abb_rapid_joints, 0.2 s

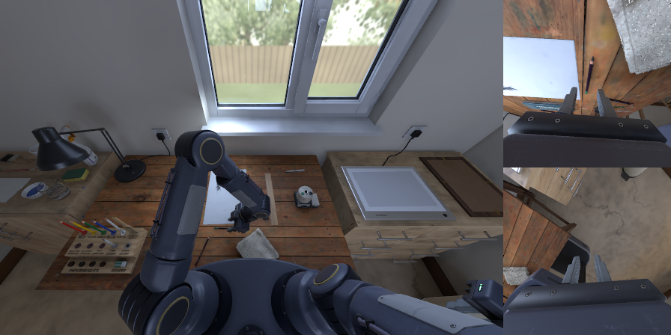R joints 53 -25 -30 120 -16 63 -28, 36 -472 284, 0 0 -100, -76 -64 0, 27. L joints -26 66 10 111 -61 65 1, 333 93 47, 1 57 -82, -100 1 0, 38. Torso joints 521. Base. Head 0 50. Camera 48 -2 781, 64 0 -77, 0 -100 0
T_ROB_R: MoveAbsJ [52.9,-24.9,-29.9,119.6,-16.2,62.9,-27.8], vmax, fine, tool0;
T_ROB_R: g_MoveTo 27.0;
T_ROB_L: MoveAbsJ [-26.0,65.7,10.1,110.6,-61.2,65.1,1.1], vmax, fine, tool0;
T_ROB_L: g_MoveTo 37.6;
Set_torso [521.5];
Set_base [0.0,0.0,0.0];
Set_head [0.0,49.9];

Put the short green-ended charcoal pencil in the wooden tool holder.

T_ROB_L: MoveAbsJ [-25.1,67.9,7.5,112.5,-65.2,61.3,3.2], vmax, fine, tool0;
T_ROB_L: g_MoveTo 20.6;
